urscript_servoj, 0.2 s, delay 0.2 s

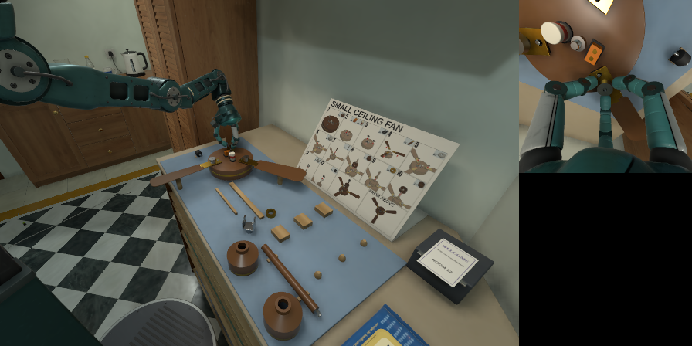R joints -1 61 31 -37 -110 -68, 624 -51 89, 0 0 -100, 47 88 0, 26, tips 0 -23 152, 18 10 150, -18 10 151. Torso joints 698. Base. Camera -99 -572 566, 72 39 -58, 46 -89 -2
servoj([-0.0195, 1.0589, 0.5459, -0.6373, -1.9177, -1.1885])
rq_move(210)
set_thumb([0.000, -0.023, 0.152])
set_index([0.018, 0.010, 0.150])
set_middle([-0.018, 0.010, 0.151])
set_torso([0.698])
set_base([0.000, 0.000, 0.0000])

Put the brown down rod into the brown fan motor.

servoj([-0.0265, 0.9950, 0.7369, -0.6880, -1.9558, -1.3397])
rq_move(184)
set_thumb([0.000, -0.030, 0.153])
set_index([0.025, 0.014, 0.152])
set_middle([-0.025, 0.014, 0.153])
set_base([0.000, 0.000, 0.0001])
